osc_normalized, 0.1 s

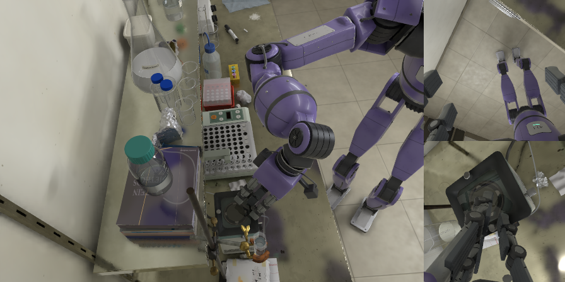R 719 -178 1069, 42 -27 -87, -91 -8 -42, 16. L 476 110 1303, 0 0 -100, 0 -100 0, 128. Camera 961 14 1787, -36 -45 -82, -67 74 -11

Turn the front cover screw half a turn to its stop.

[0.003, -0.001, 0.001, -0.001, 0.000, 0.068, 0.66, 0.000, 0.000, 0.000, 0.000, 0.000, 0.000, -1.00]
